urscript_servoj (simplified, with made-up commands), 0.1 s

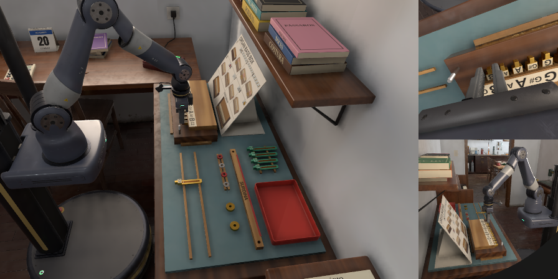R joints -18 40 91 0 50 18, 482 138 83, 0 -1 -100, 0 100 -1, 17. Torso joints 475. Base. Camera 444 -788 830, 12 72 -68, 99 -13 4
servoj([-0.3189, 0.6922, 1.5895, -0.0077, 0.8656, 0.3198])
rq_move(216)
set_torso([0.475])
set_base([0.000, 0.000, 0.0000])

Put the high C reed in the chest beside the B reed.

servoj([-0.2940, 0.6065, 1.6190, -0.0078, 0.9221, 0.2946])
set_base([0.000, 0.000, -0.0001])
